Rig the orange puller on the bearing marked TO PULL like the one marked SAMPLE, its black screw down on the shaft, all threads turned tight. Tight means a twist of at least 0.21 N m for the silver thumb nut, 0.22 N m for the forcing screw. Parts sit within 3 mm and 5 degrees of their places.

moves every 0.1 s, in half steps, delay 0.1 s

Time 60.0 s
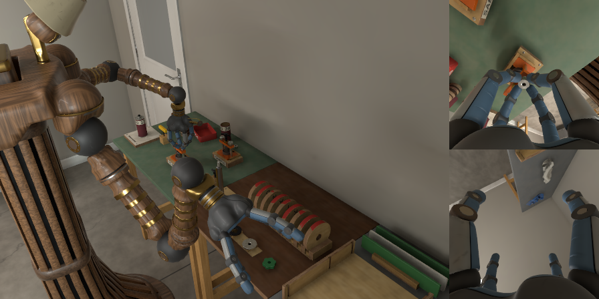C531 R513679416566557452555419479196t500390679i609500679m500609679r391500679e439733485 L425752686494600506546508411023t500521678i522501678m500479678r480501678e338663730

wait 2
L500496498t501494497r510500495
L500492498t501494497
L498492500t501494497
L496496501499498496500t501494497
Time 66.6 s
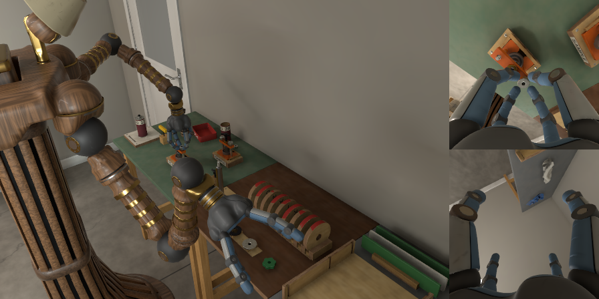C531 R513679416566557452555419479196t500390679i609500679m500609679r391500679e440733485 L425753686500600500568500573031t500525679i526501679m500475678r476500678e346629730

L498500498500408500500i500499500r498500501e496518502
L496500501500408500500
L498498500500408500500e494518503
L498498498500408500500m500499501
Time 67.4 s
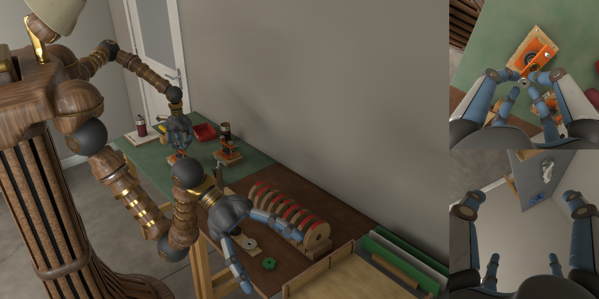C531 R513679416566557452555419479196t500390679i609500679m500609679r391500679e440733485 L425753686500600500444500583033t500526679i526500679m500473679r474500679e342637731

L498498500500408500500
L498498498500408500500e494524503
L498500498500408500500
L498500500500408500500e492526501
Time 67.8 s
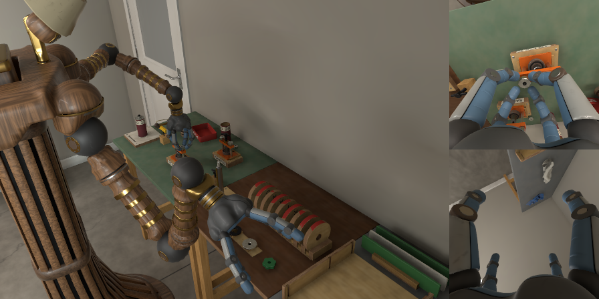C531 R513679416566557452555419479196t500390679i609500679m500609679r391500679e440733485 L425753686500600500402500518033t500526679i526500679m500473679r474500679e340643732

L498500500500406500500
L498498500500404500500e496526499
L498498498500404498500
L498498500500404498500e490526499
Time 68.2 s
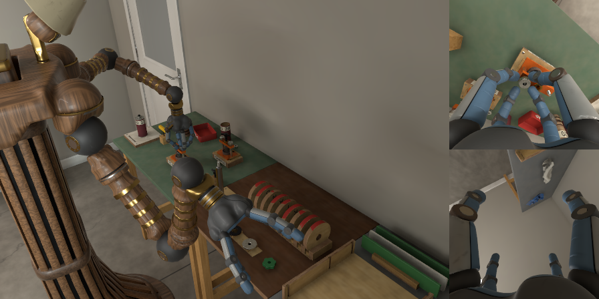C531 R513679416566557452555419479196t500390679i609500679m500609679r391500679e439733485 L425753686500600500411500455033t500526679i526500679m500473679r474500679e338647732

L498500500500404500500
L498498500500404500500
L498500498500404500500e496532497
L496500499500404500500
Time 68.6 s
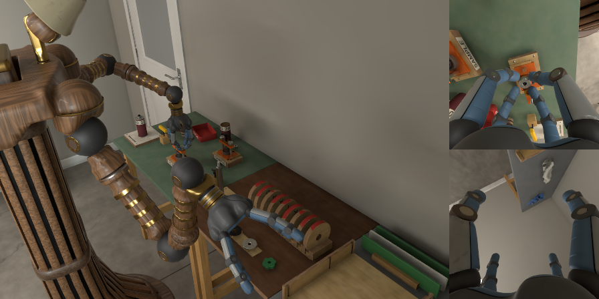C531 R513679416566557452555419479196t500390679i609500679m500609679r391500679e439733485 L425753686500600500465500406033t500526679i526500679m500473679r474500679e335654732

L498500500500404500500e493536495
L498502500500404500500
L498502498500420500500e495532495
L498502498502458500500
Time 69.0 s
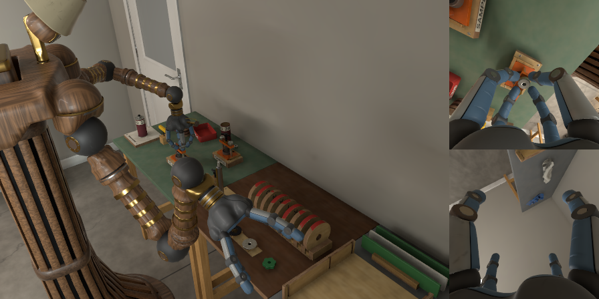C531 R513679416566557452555419479196t500390679i609500679m500609679r391500679e439733485 L425753686500600499537500407033t500526679i526500679m500473679r474500679e332662731

L498500500
hold
hold
hold
hold
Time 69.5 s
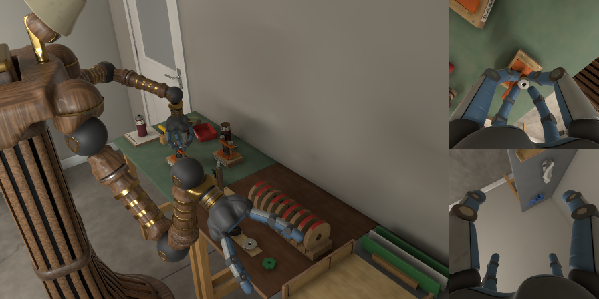C531 R513679416566557452555419479196t500390679i609500679m500609679r391500679e439733485 L425753686500600500546501411033t500526679i526500679m500473679r474500679e332664730

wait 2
L496498501498502498500t500496500i496500500m500505500r504500500
Lt500495500i495500500m500506500r505500500
L498498500500502500500t500495500i495500500r505500500
L498498500500504500500t500498499i496500498m500504498r504500498
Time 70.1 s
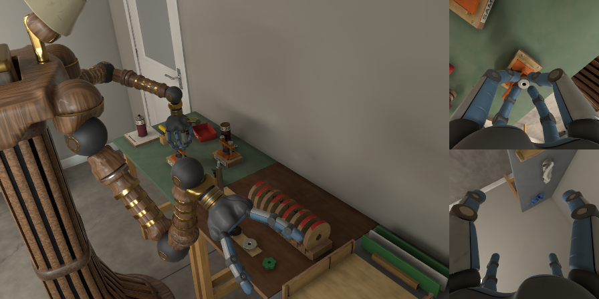C531 R513679416566557452555419479196t500390679i609500679m500609679r391500679e439733485 L424753686500600499546499411026t500523679i523500679m500477680r477500679e332664730

L498498500500508500500t500495497i492500496m500509495r508500496
L498500500500518500500t500492495i488500493m500513492r512500493
L498498500500548500500i489500494m500512494e510482503
L498498500500580498500t500493496m501511494e513468504
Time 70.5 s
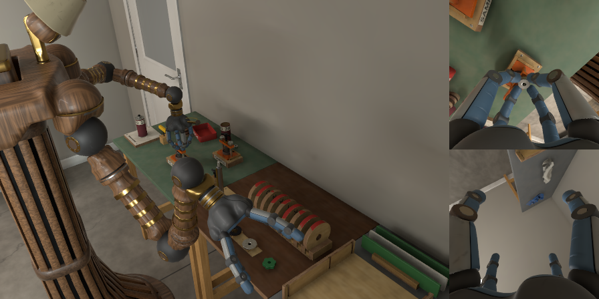C531 R513679416566557452555419479196t500390679i609500679m500609679r391500679e439733485 L424754686500600499539499408023t500522678i522499678m499479679r479501678e332663730

L498498500500592498500i490501495r510499495
L498496500500594500500r510498495e515466504
L498496500500596500500
L498498500502596500500e518468502
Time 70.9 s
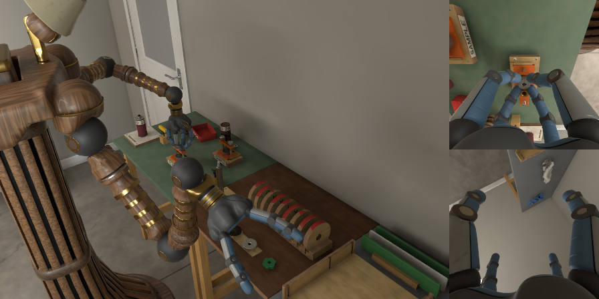C531 R513679416566557452555419479196t500390679i609500679m500609679r391500679e439733485 L424754686500600499464499407023t500522678i522500678m499479678r479501678e334654732

L498496498500594498500
L498496500500594500500e514466502
L498498500500596500500
L498498500500596500500e516474500
